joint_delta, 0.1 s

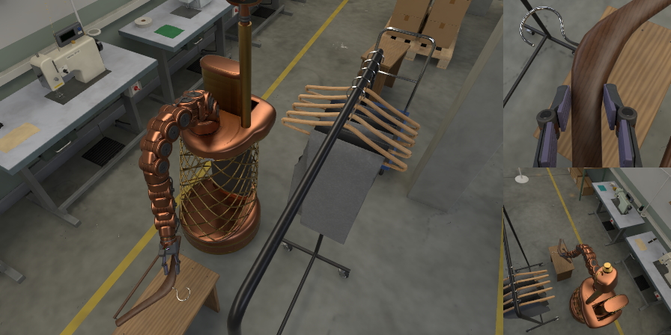R joints -25 23 14 24 143 9 5, 674 220 710, 52 37 -76, 51 -86 -7, 37. Torso joints 631. Camera 1062 807 2095, -58 -31 -75, -48 88 1

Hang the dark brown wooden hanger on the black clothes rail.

R507480495509380492625463
